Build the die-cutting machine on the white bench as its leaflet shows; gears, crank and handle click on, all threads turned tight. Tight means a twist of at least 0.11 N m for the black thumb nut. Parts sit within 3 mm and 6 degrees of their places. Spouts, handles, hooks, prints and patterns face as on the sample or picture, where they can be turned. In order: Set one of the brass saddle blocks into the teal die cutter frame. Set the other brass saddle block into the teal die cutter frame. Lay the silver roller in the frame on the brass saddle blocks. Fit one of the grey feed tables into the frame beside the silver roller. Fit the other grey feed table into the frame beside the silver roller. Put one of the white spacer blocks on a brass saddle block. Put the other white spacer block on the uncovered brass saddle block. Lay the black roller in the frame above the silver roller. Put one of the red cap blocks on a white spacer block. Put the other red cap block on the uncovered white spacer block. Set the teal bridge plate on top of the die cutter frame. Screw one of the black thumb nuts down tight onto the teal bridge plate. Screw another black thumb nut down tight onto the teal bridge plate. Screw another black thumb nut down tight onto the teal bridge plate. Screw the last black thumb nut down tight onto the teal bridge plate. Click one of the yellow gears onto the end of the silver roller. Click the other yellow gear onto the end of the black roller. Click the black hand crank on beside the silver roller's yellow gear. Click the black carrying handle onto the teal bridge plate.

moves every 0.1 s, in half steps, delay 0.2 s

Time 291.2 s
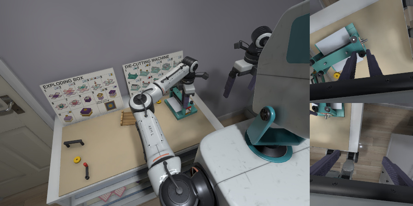C546 R592637388500600500595500532128e663586371 L533671402500600500519500402028e481610348

hold
L498500501500500500472
hold
L500500500
hold
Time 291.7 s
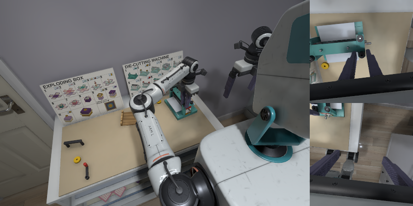C546 R592637388500600500595500532128e663586370 L533671402500600499546500411028e481611348

hold
hold
L499500503502508499500
L499500503502546499500
L499500503500588500500e503494501
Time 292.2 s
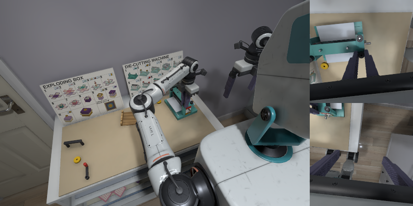C546 R592637388500600500595500532128e663586370 L533671402500600499546499411018e481611348

L499500503500608500500
L499500503502610499500
L499500503500610500500
L499500503500612500500e499494498
L497500504502612499500
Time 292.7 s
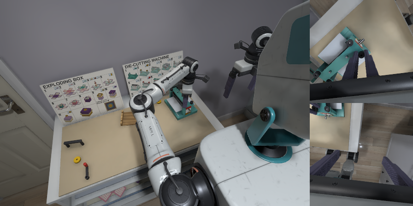C546 R592637388500600500595500532128e663586370 L533671402500600499473499404018e481611348

L497500504500612500500
L497500504500612500500
L499500503502612499500e498500501
L499500503500612500500
L499500503500612500500
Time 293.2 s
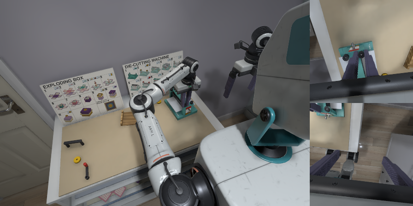C546 R592637388500600500595500532128e663587370 L533671402500600500403500475018e481611348

L499500503500610500500e499496498
L499500503500610500500
L499500503500612500500
L499500503500612500500
L499500503500612500500e500494500
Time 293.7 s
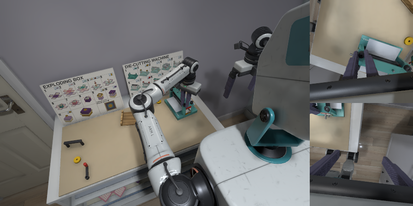C546 R592637388500600500595500532128e663587370 L533671402500600500429500571018e481611348

L499500503500612500500
L499500503500612500500
L499500503500612500500
L499500503500612500500e500498500
L499500503500612500500
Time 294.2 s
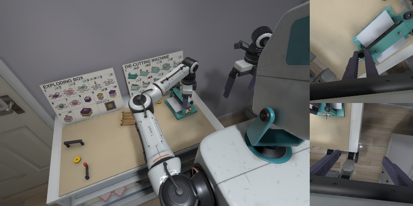C546 R592637388500600500595500532128e663587370 L533671402500600500526500597018e481611348

L499500503500612500500
L499500503500612500500
L499500503500612500500e503494501
L499500503500610500500
L499500503501610502500
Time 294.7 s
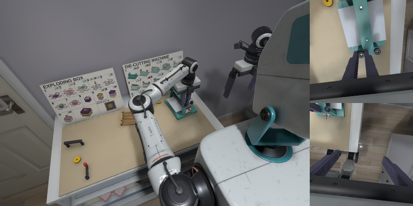C546 R592637388500600500595500532128e663586370 L533671402501600500597499526018e480611348

L499500503501604502510
L499500503501566502500
L499500503501524502500
hold
hold
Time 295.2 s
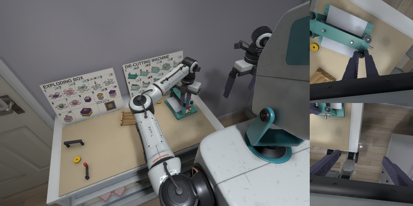C546 R592637388500600500595500532128e663587370 L533671402501600499581499441018e481611348

hold
hold
hold
L500500500500454500500e496496497
L500500500500408500500
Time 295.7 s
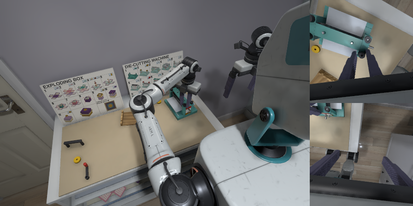C546 R592637388500600500595500532128e663587370 L533671402500600500580500440028e481611348

L500500500500392500500
L500500500500390500500e500498500
L500500500500390500500
L500500500500390500500
L500500500500390500500e500498500
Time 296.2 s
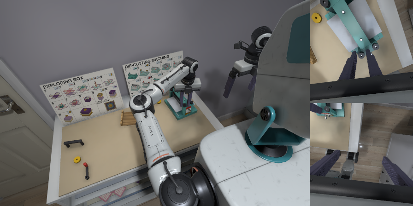C546 R592637388500600500595500532128e663586371 L533671402500600500599500510028e481611348

L500500500500390500500
L500500500500390500500
L500500500500390500500e500498500
L500500500500390500500
L500500500500390500500
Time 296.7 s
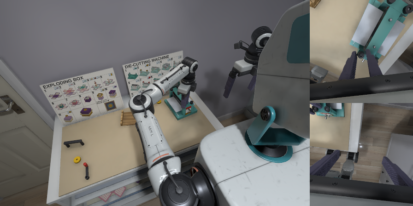C546 R592637388500600500595500532128e663586370 L533671402500600500541500591028e481611348

L500500500500390500500e500500500
L500500500500390500500
L500500500500390500500
L500500500500390500500e499494498
L500500500500390500500
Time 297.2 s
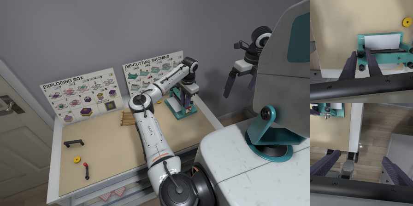C546 R592637388500600500595500532128e663586371 L533671402500600500442500582028e481611348

L500498500500390500500
L500498500500390500500
L500500500500390500500e499496498
L500502500499390498500
L500500500499390498500
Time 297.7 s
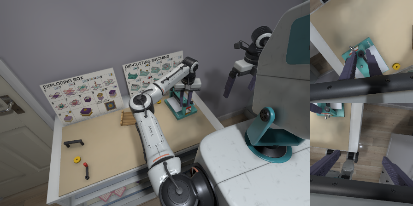C546 R592637388500600500595500532128e663586370 L533671402499600500400499492028e481611348

L499500498500388500500
L500500500500388500500e500498500
L500500500500390500500
L500500500500390500500
L502502499500390500500
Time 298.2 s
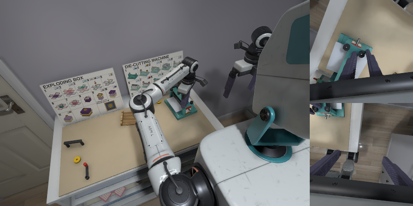C546 R592637388500600500595500532128e663586370 L533671402500600500457500409028e481611348

L500500500500398500500e500496500
L500500500500436500500
hold
L500500500
L500500500500500500472
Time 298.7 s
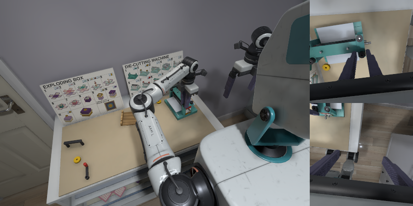C546 R592637388500600500595500532128e663586370 L533671402500600499544499410028e481610348

L500500500
hold
hold
hold
hold
L499500503502508499500
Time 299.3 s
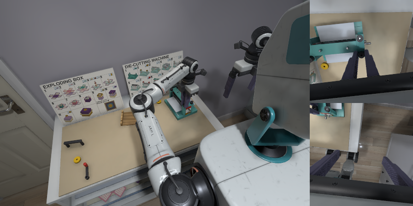C546 R592637388500600500595500532128e663586370 L533671402500600499545499411018e481610348

L499500503502546499500
L499500503500588500500
L499500503500606500500e499498498
L499500503502610499500
L499500503502612499500
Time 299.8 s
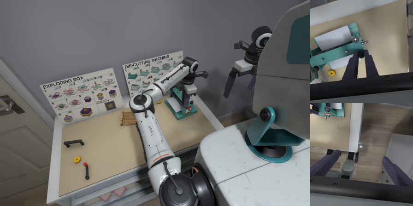C546 R592637388500600500595500532128e663586370 L533671402500600499513499401018e481611348

L499500503500612500500
L499500503500610500500e499492498
L499500503502610499500
L499500503500612500500
L499500503500612500500
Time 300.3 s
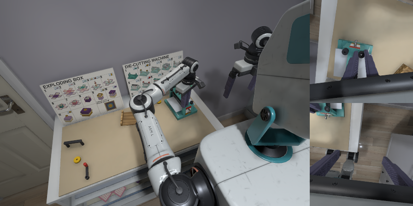C546 R592637388500600500595500532128e663586370 L533671402500600500421499438018e481611348

L499500503500612500500
L499500503500612500500e496498497
L499500503500610500500
L499500503500610500500
L499500503500612500500e496500497
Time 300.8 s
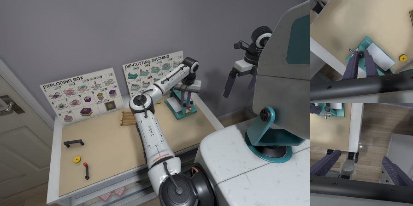C546 R592637388500600500595500532128e663586370 L533671402499600500407499538018e481611348

L499500503500612500500
L499500503500610500500
L499500503500610500500e500496500
L499500503500612500500
L499500503500612500500
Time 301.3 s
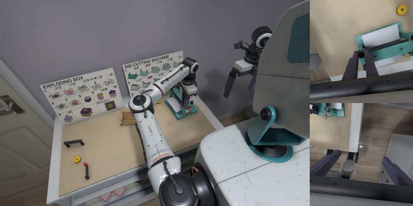C546 R592637388500600500595500532128e663586371 L533671402500600501485499599018e481611348

L499500503500612500500
L499500503500610500500e504494503
L499500503500610500500
L499500503500612500500
L499500503500612500500
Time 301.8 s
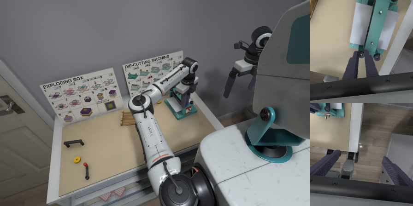C546 R592637388500600500595500532128e663586370 L533671402500600500578499563018e480611348

L499500503500610500500e503494501
L499500503501610502500
L499500503501604502511
L499500503501566502500
L499500503501524502500
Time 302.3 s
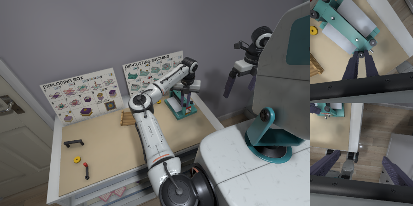C546 R592637388500600500595500532128e663587370 L533671402501600500593499464018e481611348

hold
hold
L500500500500500500500
hold
hold
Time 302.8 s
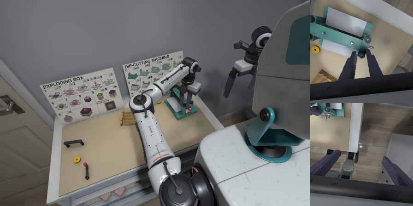C546 R592637388500600500595500532128e663587370 L533671402500600500579500439029e481611348

L499500498500454500500
L499500498500408500500
L500500500500390500500e500494500
L500500500500390500500
L500498500500390500500
L500500500500390500500
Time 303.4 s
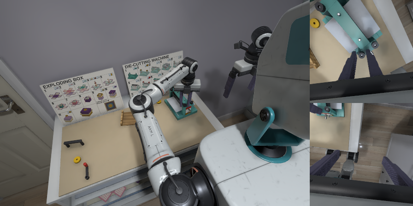C546 R592637388500600500595500532128e663587370 L533671402500600500600500500029e481611348

L500500500500390500500e500500500
L500500500500390500500
L500500500500388500500e500494500
L500502500500388500500
L500500500500390500500
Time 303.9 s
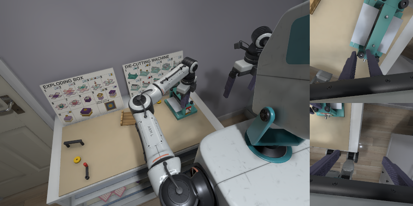C546 R592637388500600500595500532128e663586370 L533671402500600500551500586029e481611348

L500500500500390500500
L500500500500390500500e504498503
L500500500500390500500
L500500500500390500500
L500500500500390500500e499496498
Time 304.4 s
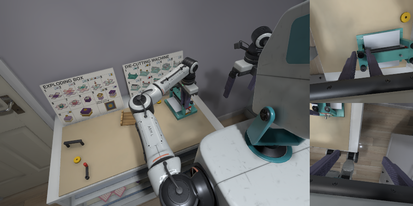C546 R592637388500600500595500532128e663586370 L533671402500600500451500587029e481611348

L500500500500390500500
L500498500500390500500
L502500499499390498500
L500500500500390500500e499496498
L498500501500390500500
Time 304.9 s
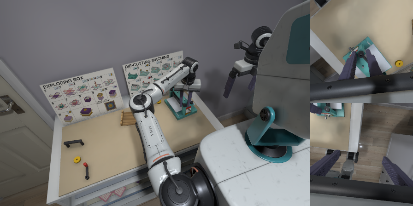C546 R592637388500600500595500532128e663586370 L533671402500600500400500502029e481611348

L500500500500390500500
L500500500500388500500
L500500500500388500500e500498500
L500500500500390500500
L500500500502390499500
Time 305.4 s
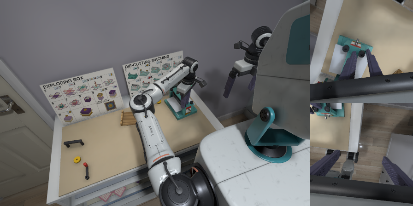C546 R592637388500600500595500532128e663587370 L533671402500600500448499414029e481611348

L502502499502390499500e497498499
L500500500500398500500
L500498500500436500500
hold
L500500500500496500500
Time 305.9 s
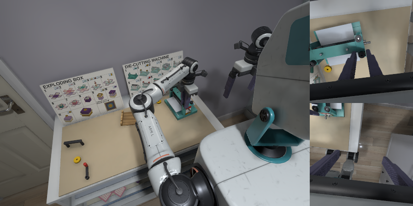C546 R592637388500600500595500532128e663587370 L533671402500600500542500409029e481610348

L500500500500500500472
hold
hold
hold
hold
hold
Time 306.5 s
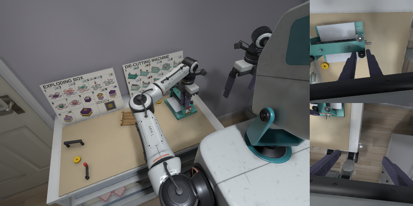C546 R592637388500600500595500532128e663587370 L533671402500600500546500411023e481610348

L499500503500508500500
L499500503500546500500
L499502503500588500500
L499502503500606500500e500498500
L499500503500610500500
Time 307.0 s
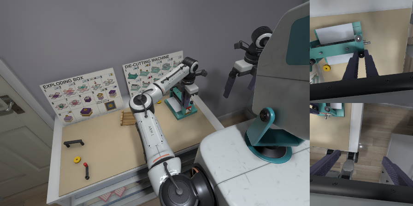C546 R592637388500600500595500532128e663587370 L533671402500600500532500405017e481611348

L499500503500612500500
L499502503500612500500
L499500503500612500500e500494500
L499500503500612500500
L499500503500612500500
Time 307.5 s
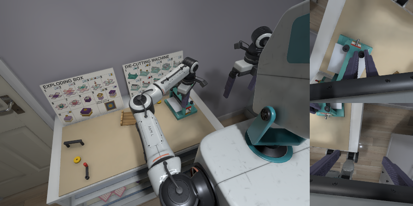C546 R592637388500600500595500532128e663586371 L533671402500600500436500423017e481611348

L499500503500612500500
L499500503500612500500
L499500503500610500500e500496500
L499500503500610500500
L499500503500612500500
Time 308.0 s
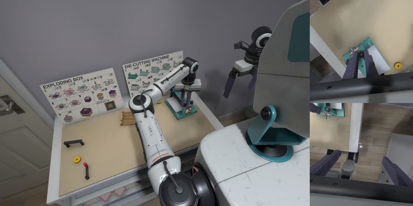C546 R592637388500600500595500532128e663586371 L533671402500600500401500517017e481611348

L499500503500612500500
L499500503500612500500e499494498
L499500503500612500500
L499500503500612500500
L499500503500612500500
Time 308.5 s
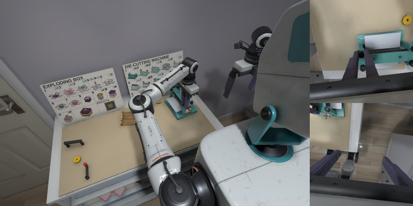C546 R592637388500600500595500532128e663586371 L533671402500600500465500594017e481611348

L499500503500612500500e499496498
L499500503500612500500
L499500503500612500500
L499500503500610500500
L499500503500610500500e499496498
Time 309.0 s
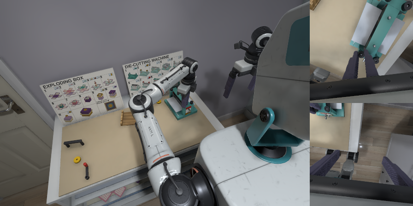C546 R592637388500600500595500532128e663587370 L533671402500600500563500578017e481611348

L499500503500612500500
L499500503500612500500
L499500503500612500500
L499500503500604500511e499494498
L499500503500566500500
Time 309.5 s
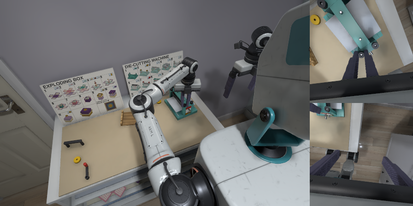C546 R592637388500600500595500532128e663587370 L533671402500600499599500485017e481611348

hold
L499500503500504500500
L500500500
hold
hold
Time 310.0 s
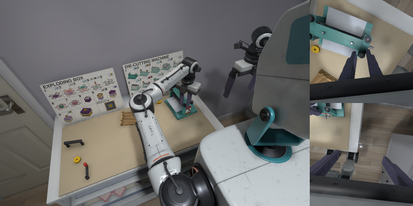C546 R592637388500600500595500532128e663587370 L533671402500600499579500439028e481610348

hold
L500500500500456500500
L500500500500410500500
L500500500500392500500
L500502500500392500500
L500502500500392500500e496494497
L500500500500392500500
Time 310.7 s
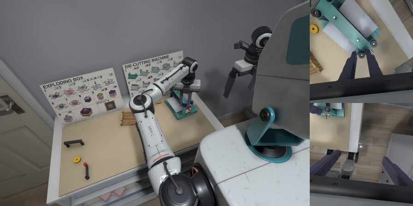C546 R592637388500600500595500532128e663587370 L533671402500600500599500488028e481611348

L500498500500392500500
L500500500500392500500
L500500500500392500500
L500500500500392500500e500494500
L500500500500392500500
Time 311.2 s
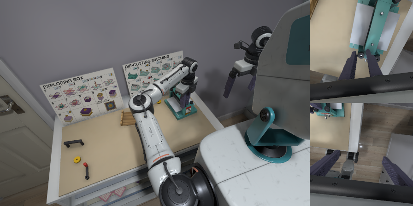C546 R592637388500600500595500532128e663587370 L533671402501600500562500579028e481611348

L500500500500392500500
L499500498500392500500
L500500500500392500500
L500500500500392500500e504498503
L500500500500392500500
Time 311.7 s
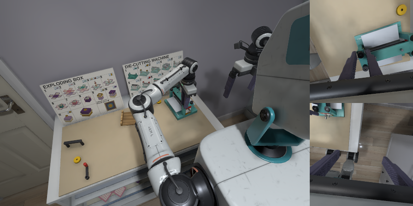C546 R592637388500600500595500532128e663587370 L533671402500600501465499594028e480611348

L500500500500392500500e503494501
L500502500499392498500
L500498500499392498500
L500498500500392500500
L502500499500392500500e504498503
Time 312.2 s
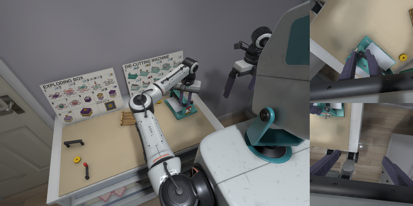C546 R592637388500600500595500532128e663587370 L533672402500600500402500519028e481611348

L502502499500400500500
L500502500500438500500
L500500500500478500500
hold
L500500500500500500472
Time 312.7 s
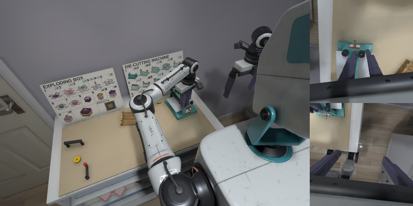C546 R592637388500600500595500532128e663586371 L533672402499600500422499437028e481611348

hold
hold
hold
L500500500500508500500
L500500500500544500500
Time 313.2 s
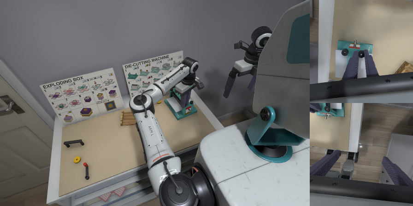C546 R592637388500600500595500532128e663586370 L533672402499600500424499435017e481611348

L500500500500584500500e496496497
L500500500500602500500
L500500500500604500500
L498500501499604498500
L498500501499604498500e497496499
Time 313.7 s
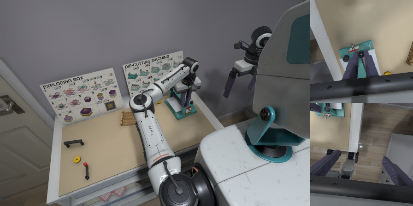C546 R592637388500600500595500532128e663586370 L533672402499600500402499483017e481611348

L498500501500604500500
L498500501500604500500
L498500501500604500500
L498500501500604500500
L496498502500604500500e496496497
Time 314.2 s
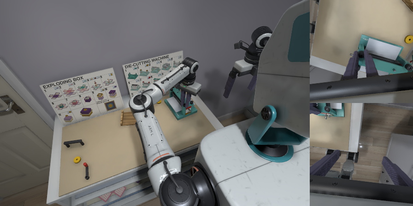C546 R592637388500600500595500532128e663586371 L533672402500600500431500572017e481611348

L496498502500606500500
L496498502500608500500
L497498504502608499500e501496502
L499500503502608499500
L501500502503606501500
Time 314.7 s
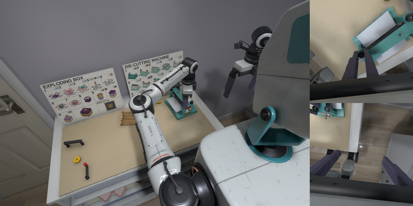C546 R592637388500600500595500532128e663586370 L533672402500600499521500598018e481612348

L503500501500606500500
L502500499500610500500e499496498
L500500500500610500500
L500500500500606500500
L500500500500608500500
